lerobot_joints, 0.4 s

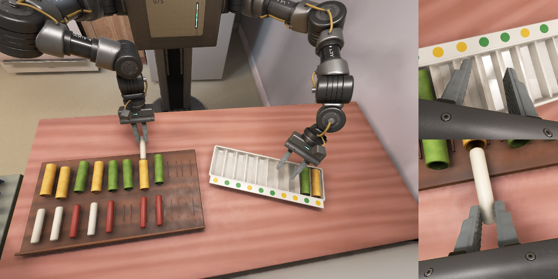R joints 111 24 -117 127 -70 -25 11, 525 -186 36, 49 -1 -87, -2 -100 0, 18. L joints 107 30 -123 61 -36 31 -90, 754 270 100, 38 -43 -82, -76 -66 0, 41. Torso joints 654. Base. Camera 932 -93 725, -46 19 -87, 21 97 10
{"right_j1.pos": 110.5, "right_j2.pos": 24.3, "right_j3.pos": -116.9, "right_j4.pos": 126.7, "right_j5.pos": -70.2, "right_j6.pos": -24.6, "right_j7.pos": 11.1, "right_grip.pos": 16, "left_j1.pos": 107.5, "left_j2.pos": 30.4, "left_j3.pos": -123.5, "left_j4.pos": 61.5, "left_j5.pos": -36.2, "left_j6.pos": 30.8, "left_j7.pos": -90.4, "left_grip.pos": 37, "t1.pos": 654.2, "forward.pos": 0.0, "left.pos": 0.0, "turn_left.pos": 0.0}

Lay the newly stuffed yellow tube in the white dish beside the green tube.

{"right_j1.pos": 109.0, "right_j2.pos": 25.5, "right_j3.pos": -115.9, "right_j4.pos": 118.8, "right_j5.pos": -67.8, "right_j6.pos": -22.9, "right_j7.pos": 2.0, "right_grip.pos": 13, "left_j1.pos": 108.3, "left_j2.pos": 25.0, "left_j3.pos": -125.0, "left_j4.pos": 59.8, "left_j5.pos": -34.9, "left_j6.pos": 40.7, "left_j7.pos": -98.7, "left_grip.pos": 37, "t1.pos": 654.2, "forward.pos": 0.0, "left.pos": 0.0, "turn_left.pos": 0.0}
